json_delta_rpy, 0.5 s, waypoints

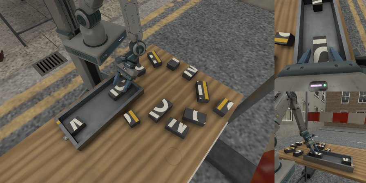R 399 -241 60, -17 -61 -77, -96 27 0, 65. Base. Camera 715 -597 698, -28 48 -83, 88 47 -2

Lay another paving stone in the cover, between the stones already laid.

{"arm": {"position": {"x": 51.5, "y": -4.6, "z": 45.8}, "rotation": {"roll": 0.1, "pitch": -0.1, "yaw": 15.5}}}
